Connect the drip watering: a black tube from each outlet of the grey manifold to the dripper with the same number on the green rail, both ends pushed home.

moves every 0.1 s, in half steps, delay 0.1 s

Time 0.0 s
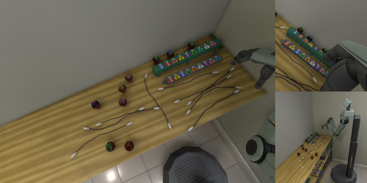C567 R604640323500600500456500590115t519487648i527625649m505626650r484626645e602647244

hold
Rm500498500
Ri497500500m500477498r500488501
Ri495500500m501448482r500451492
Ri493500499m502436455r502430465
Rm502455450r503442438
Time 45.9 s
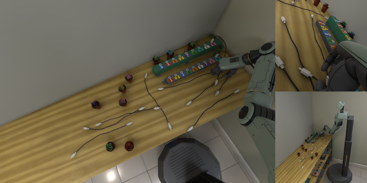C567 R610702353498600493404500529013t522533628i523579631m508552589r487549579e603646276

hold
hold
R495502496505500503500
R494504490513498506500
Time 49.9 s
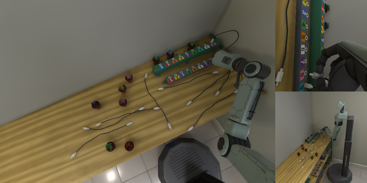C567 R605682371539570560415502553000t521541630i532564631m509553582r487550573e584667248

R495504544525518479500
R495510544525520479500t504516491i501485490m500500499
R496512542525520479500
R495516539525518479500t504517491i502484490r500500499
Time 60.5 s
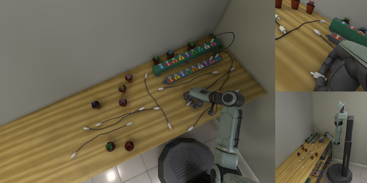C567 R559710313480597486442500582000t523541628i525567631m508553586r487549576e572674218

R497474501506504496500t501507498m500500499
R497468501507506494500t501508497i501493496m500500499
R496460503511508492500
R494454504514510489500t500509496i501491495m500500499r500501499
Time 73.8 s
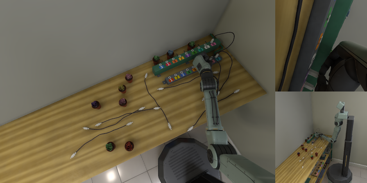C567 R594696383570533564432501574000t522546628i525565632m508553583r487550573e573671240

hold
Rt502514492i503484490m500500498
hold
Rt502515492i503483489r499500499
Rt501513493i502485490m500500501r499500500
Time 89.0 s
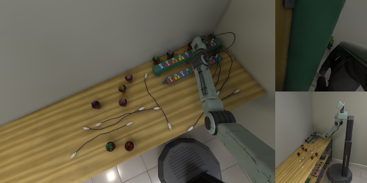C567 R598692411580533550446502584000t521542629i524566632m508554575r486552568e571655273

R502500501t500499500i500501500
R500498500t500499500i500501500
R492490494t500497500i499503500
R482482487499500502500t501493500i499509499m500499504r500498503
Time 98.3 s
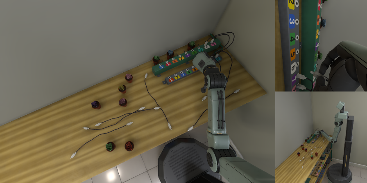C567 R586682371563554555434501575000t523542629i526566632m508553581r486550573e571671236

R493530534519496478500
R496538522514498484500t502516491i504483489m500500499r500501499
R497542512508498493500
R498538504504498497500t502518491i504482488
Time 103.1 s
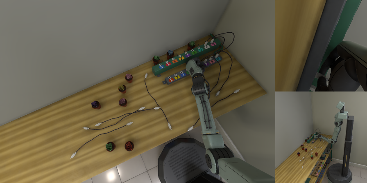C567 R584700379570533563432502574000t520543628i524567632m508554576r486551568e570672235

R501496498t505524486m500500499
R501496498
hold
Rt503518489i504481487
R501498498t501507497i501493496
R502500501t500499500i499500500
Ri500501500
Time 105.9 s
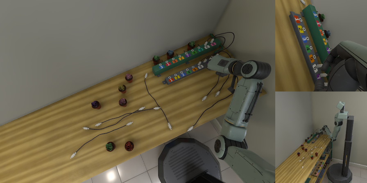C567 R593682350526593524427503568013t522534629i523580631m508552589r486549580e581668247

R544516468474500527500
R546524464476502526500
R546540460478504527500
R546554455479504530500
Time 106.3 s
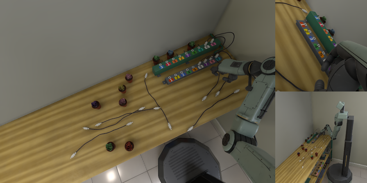C567 R602687341506600506427500568013t522534629i523580631m508552589r486549580e589665251

R539562459479502526500
R529560467478498518500
R518544480481496513500
R510524489485494508500
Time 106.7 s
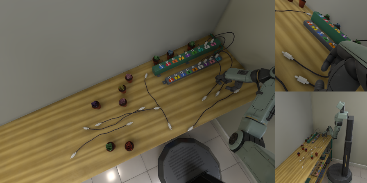C567 R609700332488599490427498568013t522534629i523580631m508552589r486549580e595664251

R504512495489494504500
R502508496492494503500
hold
hold
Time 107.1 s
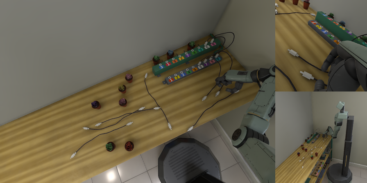C567 R610702331485597482424500565013t522534629i523580631m508552589r486549580e598661254

hold
R487510490
R475522482
R474528481
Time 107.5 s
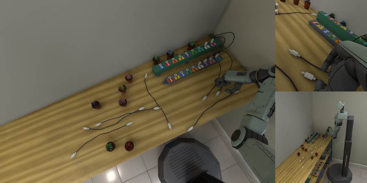C567 R608704329485597482424500565013t522534629i523580631m508552589r486549580e598662253

R478530485t500501500i500498500
R489528490t500504500i501495500
R495522496i501495500
R500512500499500502500t500504500i501495500
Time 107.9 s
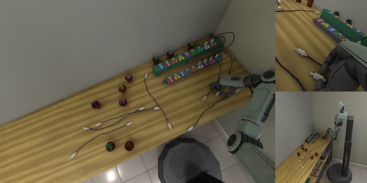C567 R604710327485597482424500565010t522536629i524576631m508552589r486549580e594665249

Ri500495500
Ri500495500
Rt500502500i500495500
Rt500502500i501495500
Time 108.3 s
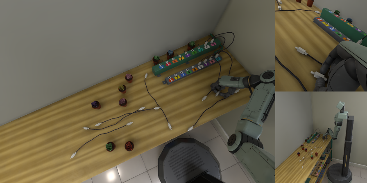C567 R604711327484597481424500565003t522539629i524570631m508552589r486549580e594665249

Rt500504500i501495500
Rt500500499i500499499
Rt500503498i500497498m500500499r500500499
Rm500500498r500500498
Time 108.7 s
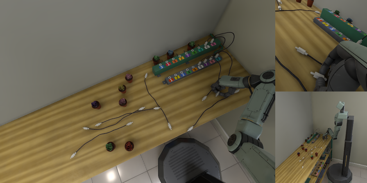C567 R604711327484597481424500565001t522540629i525568631m508552589r486549580e594665249

Rt501505498i501496498m500500497r500500497
Ri501495498r500500497
Rt501505498m500500498
Rt500505498m500500498r500500498
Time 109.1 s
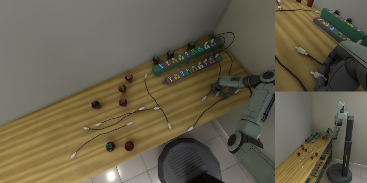C567 R604711327484597481424500565000t523541628i525567631m508552586r486549576e594665249

Rt500506498i501494497m500500498
hold
Rt501508497i501493496m500500498r500501498
hold
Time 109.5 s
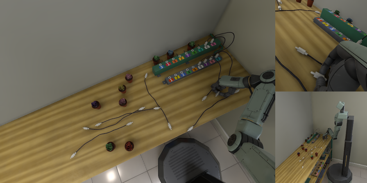C567 R604711327484597481424500565000t522541628i525567631m508553584r486549575e594665249

Rt501509497i502491496
Rt501509496i502491495m500500498r500500499
Rm500500497r500501497
Rt501508496i501491495m500500496
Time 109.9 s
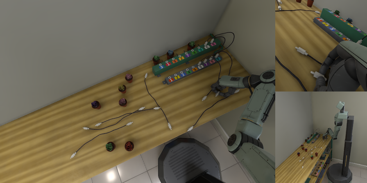C567 R604711327484597481424500565000t523542629i525567631m508553582r486550573e594665249

Rr500501497
Rm500501497r500501497
hold
hold
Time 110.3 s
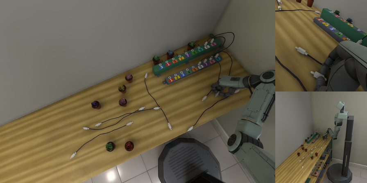C567 R604711327484597481424500565000t523541629i525567631m508553577r486551569e594665249

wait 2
R500498500501502498500t501510496i502490495m500500499
R500496500504502497500t501511495i502489494
R498488499506504496500
R498478499511508496500i503488493
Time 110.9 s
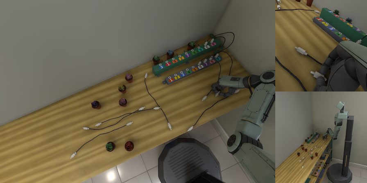C567 R604710327485597483425500566000t523542629i525567631m508554576r486552568e594665248

R497456505514506493500
R493436514516504490500
R484424530520498485500t501514493i499486491
R478422543524492478500t502517491i499484489
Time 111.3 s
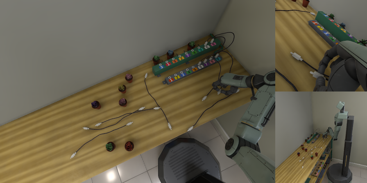C567 R604701329490599493427497569000t523541629i529566631m508554576r486552568e591667245

R475422548525492476500i499485490r500500499
R475424548525494476500t502512494i498489493m500501499
R478424551524496474500
R481426555524500474500
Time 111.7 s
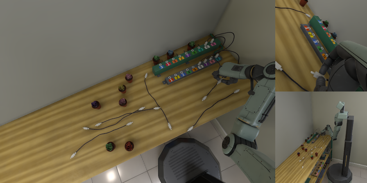C567 R599684339507599511424498565000t522542629i525566632m508554576r486552567e589666248

R485434559524508474500
R488442563524514474500t502513494i502488492
R492448565523516475500
R495454566522520477500t502515492i503485490m500499501
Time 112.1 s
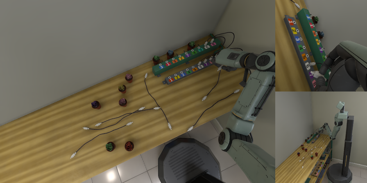C567 R597669353528592527427502568000t523541629i525566632m508555575r486552567e585664255

R499458568519522478500t503518490i504483488
R499462568519522478500t503520489i504481487
R496466569520522476500t503522487i504479484
R494470570518522475500t504524486i505477483
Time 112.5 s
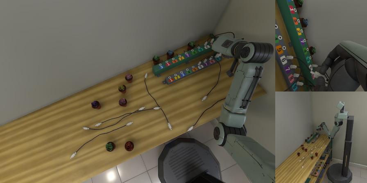C567 R597659368548581533439503579000t523542629i525566632m508554576r486552567e580662261

R489480570516522475500t504525485
R485488570517520473500
R479498572516518470500
R475510572515516469500
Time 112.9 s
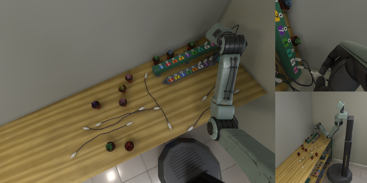C567 R596653384567566533454503589000t523542629i525566632m508554576r486552567e573658268

R472524569515514469500
R471538561512512470500
R473554552510508474500
R480574543508506479500
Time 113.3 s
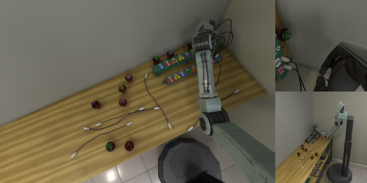C567 R591656399584546529466503594000t523542629i525566632m508554576r486552567e565654274

R487586532507504486500
R491590520504502491500
R498586510503500495500
R501570503
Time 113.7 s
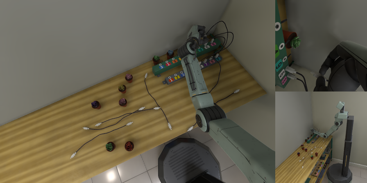C567 R588672406590534527470502595000t523542629i525566632m508554576r486552567e561651277

R501552498
R501536498
R500526500t504522488i505479485m500501499
Rt503517491i504483488m500501498r500501499
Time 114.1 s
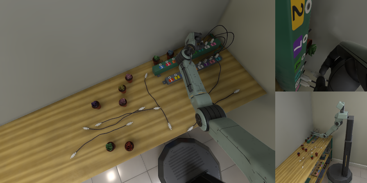C567 R587684407590533528470502595000t523542629i525566632m508554576r486552567e561650278

R500504500t502513493i503486490r500501498
Rt502511495i503488492r500501499
hold
Rm500500501r500500501
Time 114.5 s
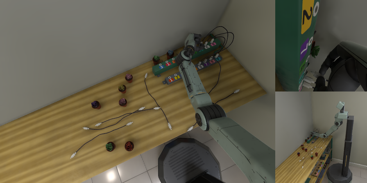C567 R587685407590533528470502595000t523542629i526566632m508555574r486552566e561650278

hold
hold
hold
hold
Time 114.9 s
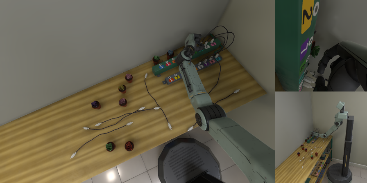C567 R587685407590533528470502595000t523541629i530566631m508555575r486552566e561650278

hold
hold
hold
hold
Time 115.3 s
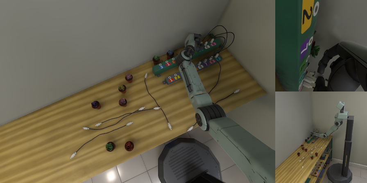C567 R588685407590533528470502595000t523541629i530566631m508555575r486552566e561650278

hold
Rt503512494i498488492r500499501
hold
hold
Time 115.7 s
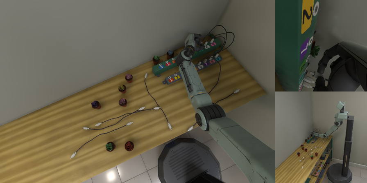C567 R588685407590533528470502595000t523541629i530565631m508555575r486552567e561650278

hold
Rt504513494i495488492
hold
hold
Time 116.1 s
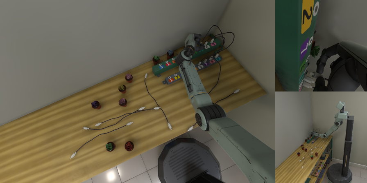C567 R588685407590533528470502595000t523541630i531565631m508555575r486552567e561650278

hold
Ri499488492
hold
hold
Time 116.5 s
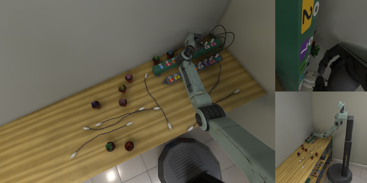C567 R588685407590533528470502595000t524541630i530565631m508555575r486552567e561650278

hold
Rt505513493i494489492
hold
hold
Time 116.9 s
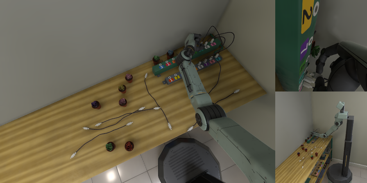C567 R588685407590533528470502595000t524541630i532564631m508555575r486552567e561650278

Rt504513493i498489493
hold
hold
hold
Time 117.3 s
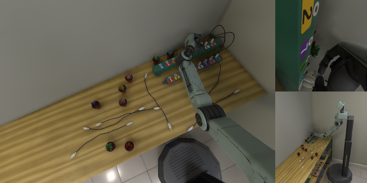C567 R588685407590533528470502595000t525541629i528566631m508555575r486552567e561650278

hold
R503504504
R506508507
R507510508
R507510508
